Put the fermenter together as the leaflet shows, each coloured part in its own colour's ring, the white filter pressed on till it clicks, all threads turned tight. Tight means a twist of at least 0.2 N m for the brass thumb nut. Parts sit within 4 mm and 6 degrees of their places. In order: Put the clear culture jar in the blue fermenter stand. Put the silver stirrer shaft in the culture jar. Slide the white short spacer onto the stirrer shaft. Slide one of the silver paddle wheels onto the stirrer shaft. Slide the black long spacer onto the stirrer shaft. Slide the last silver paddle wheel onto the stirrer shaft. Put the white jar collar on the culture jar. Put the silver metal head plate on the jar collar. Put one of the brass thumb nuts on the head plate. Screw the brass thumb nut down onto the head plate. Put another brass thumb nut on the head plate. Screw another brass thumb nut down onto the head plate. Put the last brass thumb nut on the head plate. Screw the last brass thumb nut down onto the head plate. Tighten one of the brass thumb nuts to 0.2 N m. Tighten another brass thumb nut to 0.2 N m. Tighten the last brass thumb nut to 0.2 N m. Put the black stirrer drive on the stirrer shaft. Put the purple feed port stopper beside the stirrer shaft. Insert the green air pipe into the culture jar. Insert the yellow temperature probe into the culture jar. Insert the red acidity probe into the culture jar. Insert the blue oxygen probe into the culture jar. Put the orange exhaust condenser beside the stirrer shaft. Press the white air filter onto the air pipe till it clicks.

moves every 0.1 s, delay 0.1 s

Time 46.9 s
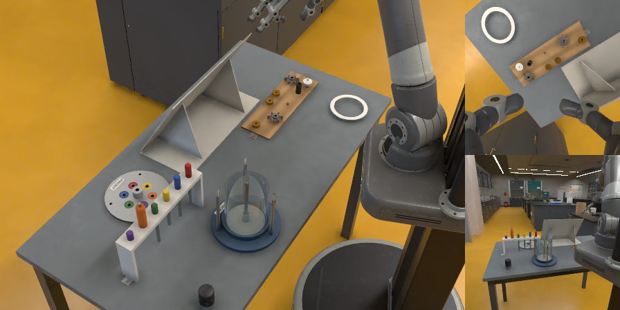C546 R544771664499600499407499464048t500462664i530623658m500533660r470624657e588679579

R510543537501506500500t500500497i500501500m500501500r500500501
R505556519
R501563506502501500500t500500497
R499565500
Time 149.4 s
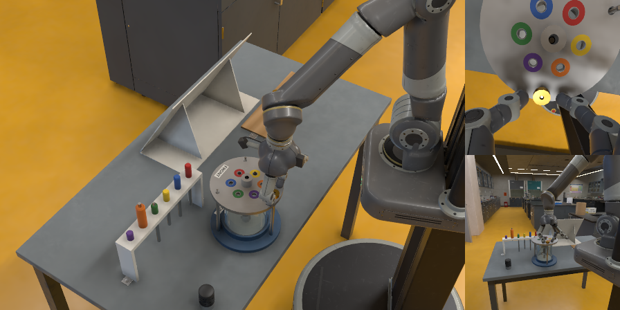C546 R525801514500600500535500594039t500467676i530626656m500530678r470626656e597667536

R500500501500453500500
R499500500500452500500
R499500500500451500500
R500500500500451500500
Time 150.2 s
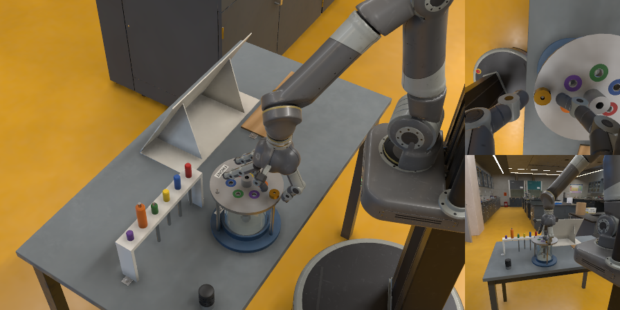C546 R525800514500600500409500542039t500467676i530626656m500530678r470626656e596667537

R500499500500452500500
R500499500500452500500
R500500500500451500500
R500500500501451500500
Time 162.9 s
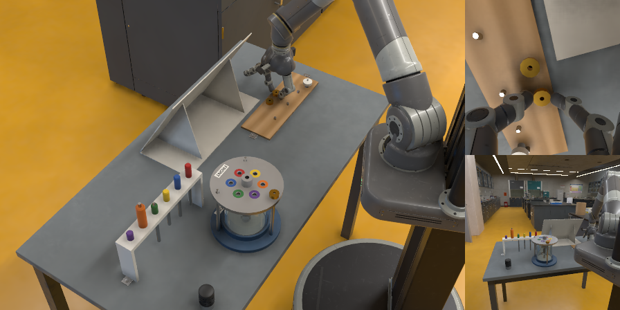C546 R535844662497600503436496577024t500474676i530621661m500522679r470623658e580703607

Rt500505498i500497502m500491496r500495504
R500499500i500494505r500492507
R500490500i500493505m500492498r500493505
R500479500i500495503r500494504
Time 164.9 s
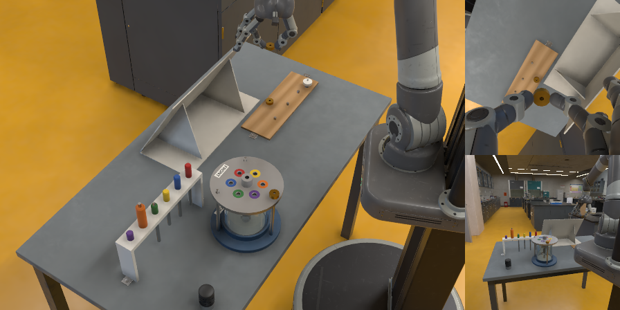C546 R524772628496600501400496499022t500475675i530595676m500520678r470594676e596671566

R480510440499455500500
R480510440499455500500
R480510439500456500500
R481510440500456500500
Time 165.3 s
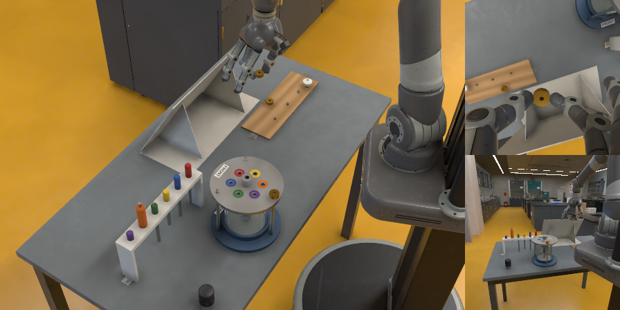C546 R515776601496600498424496435022t500475675i530595676m500520678r470594676e597669557

R480509440499456500500e496500498
R480509440499456499500
R481510442499456500500
R480510440499456500500
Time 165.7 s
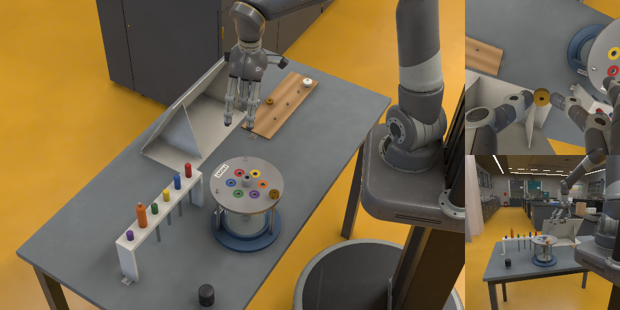C546 R507780574500600496483496402022t500475675i530595676m500520678r470594676e595669555

R480509440500456500500
R480510440499456500500
R481510440499456500500
R481509440499456501500
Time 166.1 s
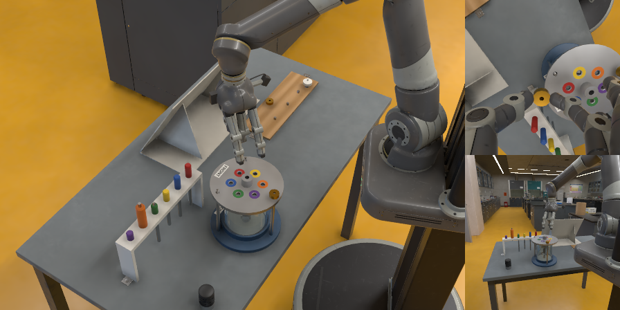C546 R498785547503600497550496413022t500475675i530595676m500520678r470594676e586672558

R481509443499458501500
R482508448500462501500e465517508
R486507458500470501500e470515504
R490505468499478500500e478512500
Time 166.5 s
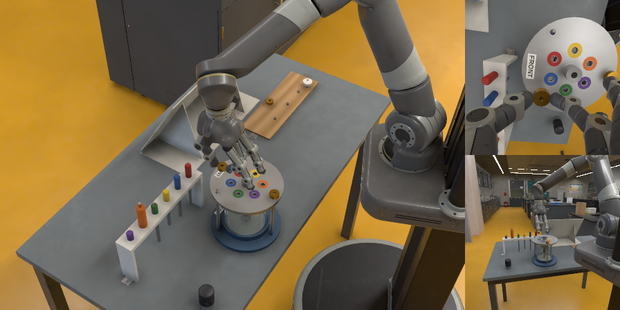C546 R491789523504600499591496458022t500475675i530595676m500520678r470594676e571678562

R496502483499488500500
R498501495499496501500
hold
hold
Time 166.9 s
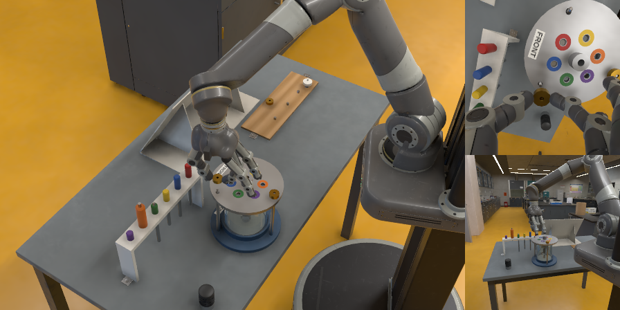C546 R489790516504600499596496474022t500475675i530595676m500520678r470594676e565682562

R500507500t500508498i500502499m500488496r500503499
R500515500t500517494i500506497m500475489r500507497
R500517501t500526489i500505497m500462480r500505498
R499515501t500528487i500501499m500459477r500501500
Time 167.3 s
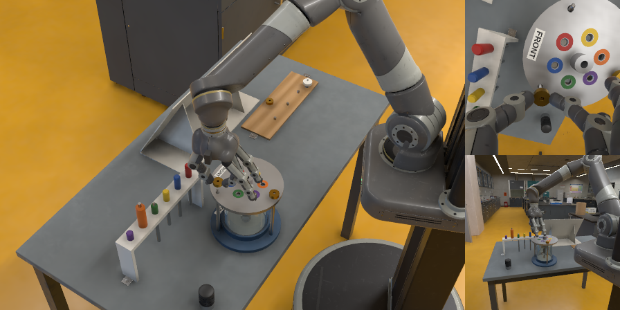C546 R489794516504600499596496473020t500476675i530599675m500520678r470599674e563683562

R500513500i500497501r500497501
R500512500i500496502r500496502
R501507500m500459477r500497501
Ri500498501r500498501
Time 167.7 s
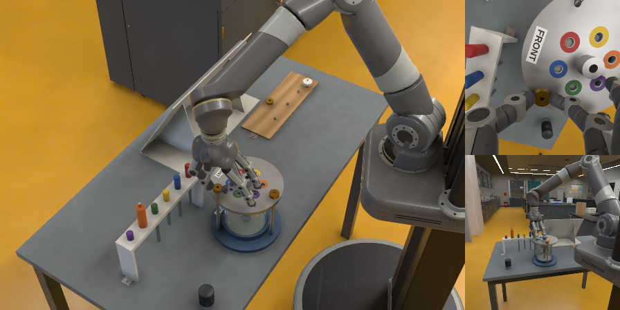C546 R488800517504600499596496473019t500477675i530597675m500520677r470597675e560685563

hold
hold
Rt500497502i500515492m500485495r500515492
Rt500495503i500517491r500517491
Rt500495504i500516490r500516490
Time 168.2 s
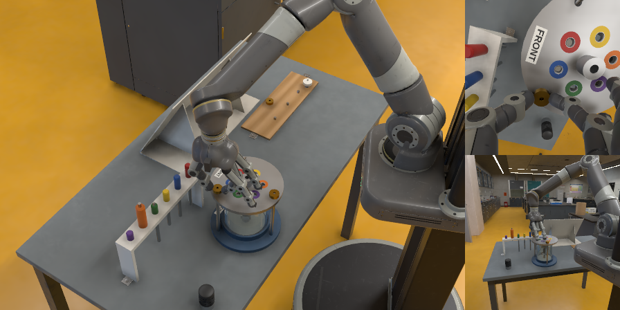C546 R489800516504600499596496473021t500474676i530603672m500519677r470603672e560685563

Rt500499502i500516489r500516489
Rt500505500i500514489m500487495r500515488
Rt500509497i500511491m500487495
Rt500513494
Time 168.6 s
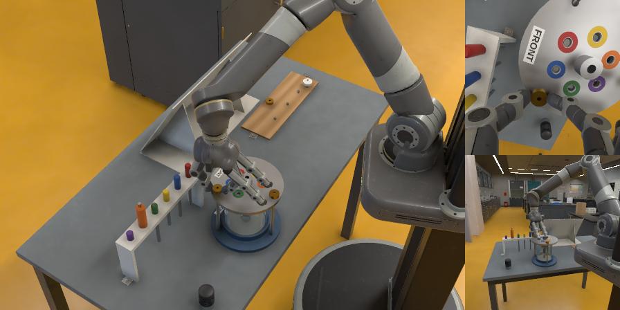C546 R489800516504600499596496473022t500471679i530623658m500517677r470623659e561685563

Rt500514492m500486495
hold
Rt500502499i500503497
Rt500503500
Rt500505501
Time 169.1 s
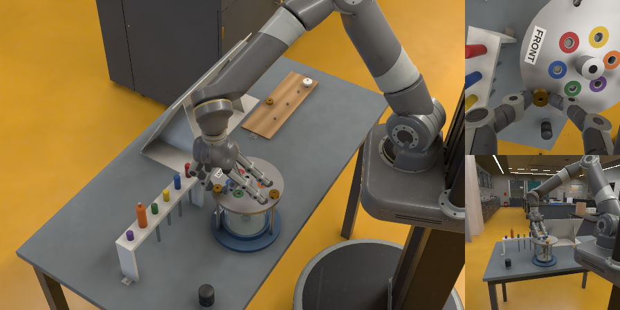C546 R489800517504600499596496473021t500474675i530624657m500518678r470626656e560685563

R498499500500504500500t500508500
R498499500500522500500t500511499
R498500501500541500500t500513497
R499500501500550500500
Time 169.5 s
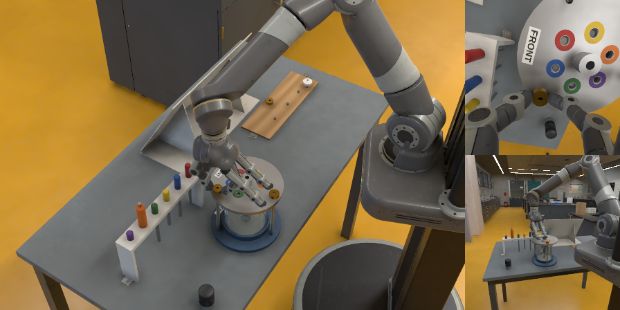C546 R489800516504600498591495460021t500474677i530625657m500518678r470626656e561684562

R499500501500552500500
R500500500500552500500
R500500500500552500500
R500500501500551500500
